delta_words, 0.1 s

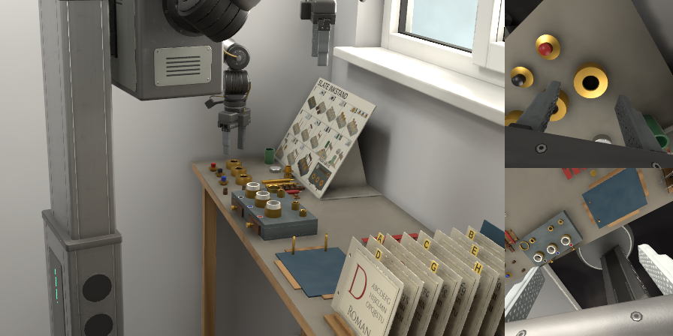R 150 244 1581, 0 100 0, 2 0 -100, 110. L -41 634 2202, 0 100 0, 57 0 82, 65. Base. Camera 701, 1 30 95, 100 -3 0

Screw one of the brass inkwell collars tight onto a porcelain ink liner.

R right 0 L down 7 away 3 ccw 1 B500500500
